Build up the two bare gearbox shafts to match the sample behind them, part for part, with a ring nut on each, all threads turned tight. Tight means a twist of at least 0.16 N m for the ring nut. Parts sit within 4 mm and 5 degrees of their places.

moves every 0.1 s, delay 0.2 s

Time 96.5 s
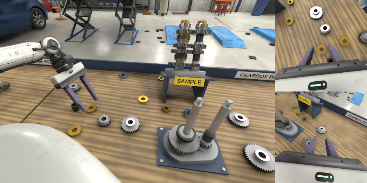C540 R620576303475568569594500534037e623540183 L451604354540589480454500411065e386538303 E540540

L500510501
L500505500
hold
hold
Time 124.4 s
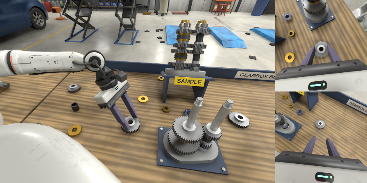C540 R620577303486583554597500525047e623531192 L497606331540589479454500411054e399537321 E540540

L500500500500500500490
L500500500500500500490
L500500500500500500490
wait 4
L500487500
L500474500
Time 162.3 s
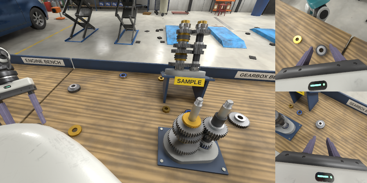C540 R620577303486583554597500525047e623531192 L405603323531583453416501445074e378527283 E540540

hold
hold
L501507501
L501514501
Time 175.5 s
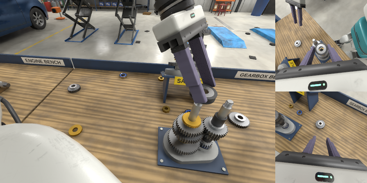C540 R620577303486583554597500525047e623531192 L541547308544583466438500421057e438484320 E540540

L500515501e499510509
L500514501
L499516500
L500518500500499500500
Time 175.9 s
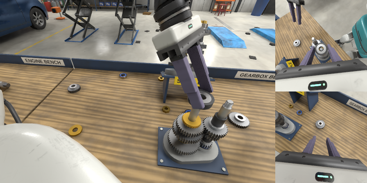C540 R620577303486583554597500525047e623531192 L542552308544583465438500421057e438487323 E540540

L500525500
L500530500
L500526500
L500517500500500500510
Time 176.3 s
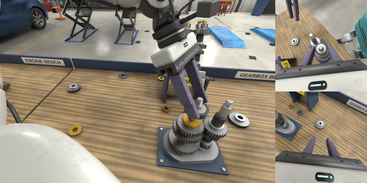C540 R620577303486583554597500525047e623531192 L542562308544583466439500421057e438489325 E540540

L500508499500500500509
hold
hold
L500501500
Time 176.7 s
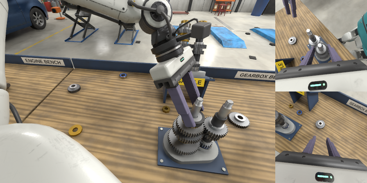C540 R620577303486583554597500525047e623531192 L542569308544583466439500421057e440491327 E540540

hold
hold
hold
L489494508
L477489516
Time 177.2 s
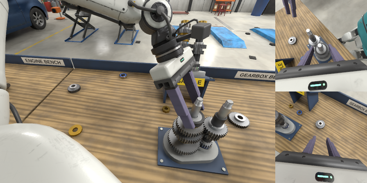C540 R620577303486583554597500525047e623531192 L542569308544583466439500421066e440491327 E540540

L467487521500498500500
L460489521500496500500
L454494518500494500500
L452500514500491501500
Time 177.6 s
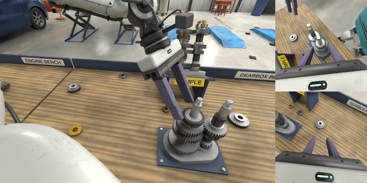C540 R620577303486583554597500525047e623531192 L531564315545583467441500420066e424496325 E540540

L452507508500489501500
L455512503500489501500e451561487
L463512500500490501500
L472510499500492502500
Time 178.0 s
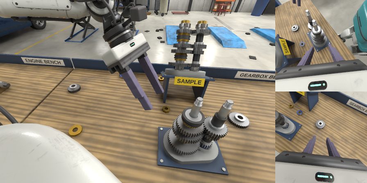C540 R620577303486583554597500525047e623531192 L510565320550582473452500412066e401516319 E540540

L478509499500494502500e500581501
L478509499500494502500e504567495
L470512500500491502500e502562483
L460516500500488501500e500561469
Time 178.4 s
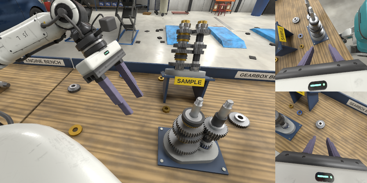C540 R620577303486583554597500525047e623531192 L499569320553582479463500407066e399552318 E540540

L459517500500488501500e495549462
L466515500500490502500e492528466
L479510500500494502500e492511478
L491505500
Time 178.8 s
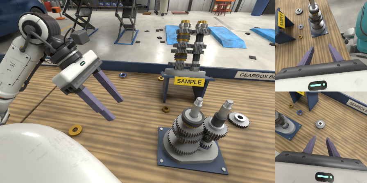C540 R620577303486583554597500525047e623531192 L485574320556582487477500403066e398572307 E540540

hold
hold
hold
hold
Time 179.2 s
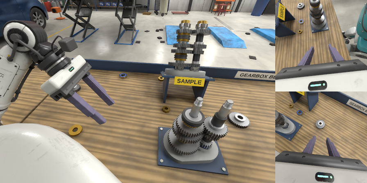C540 R620577303486583554597500525047e623531192 L480577320556583490482500402066e396575301 E540540

L501499500501501500500
L504499499501503501500
L506499499501505501500e503496509
L507499499502506500500e505498509
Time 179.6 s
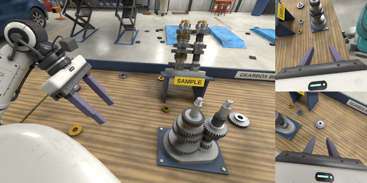C540 R620577303486583554597500525047e623531192 L480577320555583490481500402066e396574301 E540540

L508499499502507500500e504496510
L508499498503508501500e504493512
L509499498503509502500e505490515
L509499498503509502500e505489515
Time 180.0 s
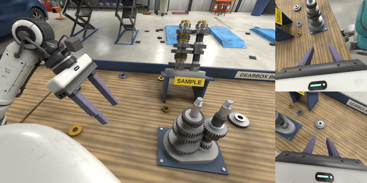C540 R620577303486583554597500525047e623531192 L483577319553584487473502404066e398572305 E540540

L509500498504510502500e506487515
L509500498504511503500e506485516
L507500499504511504500e505482516
L505501500505511504500e504481514
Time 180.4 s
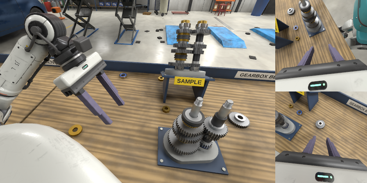C540 R620577303486583554597500525047e623531192 L487576318548586484459506409066e400567312 E540540

L503503501505511505500e503480513
L501503502505510506500e502477512
L499503504505509506500
L496504506504508506500e499475506
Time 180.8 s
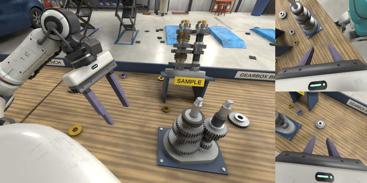C540 R620577303486583554597500525047e623531192 L489577318539591483444509418066e402558319 E540540

L492504508504507507500e498476504
L489505510504505507500e497474501
L486505511504504507500e494474498
L483505512503503507500e490475494
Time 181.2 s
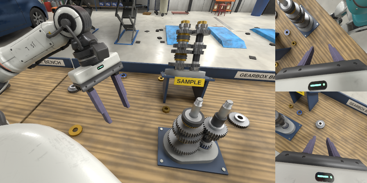C540 R620577303486583554597500525047e623531192 L487579321527595485433507426066e401546322 E540540

L479504513503501506500e489473491
Re501501500 L476505513502499506500e487475486
L474505513501498505500e487480485
L473504513501497504500e486484482
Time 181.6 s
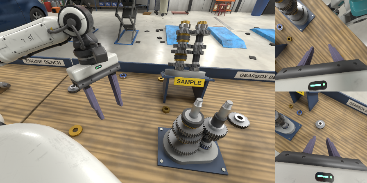C540 R620577303486583554597500525047e623531192 L480581326516598489429504430066e398535319 E540540

L471506511500496503500e485486479
L470507508499495502500e485490477
L471507507499495501500e485493476
L472508505498494500500e484499475
